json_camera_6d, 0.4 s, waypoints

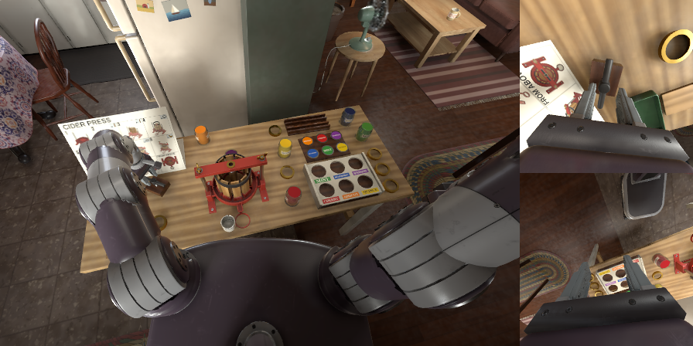R 432 118 610, -1 50 87, -100 0 -1, 60. L -464 22 988, 0 50 87, -38 80 -46, 38. Base. Camera 967, 0 -50 -87
{"right": {"position": [0.432, 0.118, 0.610], "rotation": [0.007, 0.867, -0.498, -1.000, 0.003, -0.008], "gripper": 0.060}, "left": {"position": [-0.464, 0.022, 0.988], "rotation": [0.926, 0.328, -0.188, -0.378, 0.802, -0.462], "gripper": 0.038}, "base": [0.000, 0.000, 0.000]}

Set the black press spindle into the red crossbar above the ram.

{"right": {"position": [0.432, 0.118, 0.610], "rotation": [0.007, 0.868, -0.497, -1.000, 0.004, -0.008], "gripper": 0.060}, "left": {"position": [-0.463, 0.036, 1.020], "rotation": [0.921, 0.338, -0.193, -0.389, 0.795, -0.465], "gripper": 0.038}, "base": [0.000, 0.000, 0.000]}
